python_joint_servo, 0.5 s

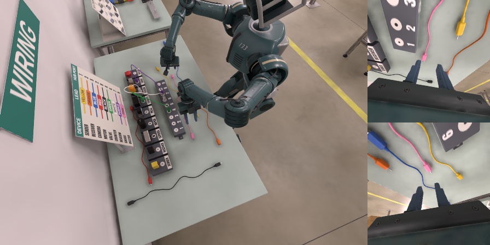R joints 106 15 -117 86 -79 94 -16, 472 -136 895, -7 -43 -90, 99 -16 0, 30. L joints 114 45 -124 112 -87 90 -16, 407 276 896, -7 37 -92, -98 -19 -1, 39. Torso joints 334. Base. Camera 473 735 1740, -2 -47 -88, -99 14 -5
right.servo_j([1.849, 0.263, -2.043, 1.502, -1.382, 1.639, -0.280])
right.gripper.move(0.030)
left.servo_j([1.988, 0.777, -2.156, 1.963, -1.519, 1.575, -0.285])
left.gripper.move(0.039)
torso.move(0.334)
base.move(0.000, 0.000, 0.000)

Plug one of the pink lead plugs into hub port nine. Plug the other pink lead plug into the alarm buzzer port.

right.servo_j([1.825, 0.108, -2.132, 1.467, -1.491, 1.709, -0.378])
left.servo_j([1.965, 0.762, -2.252, 2.060, -1.787, 1.637, -0.440])
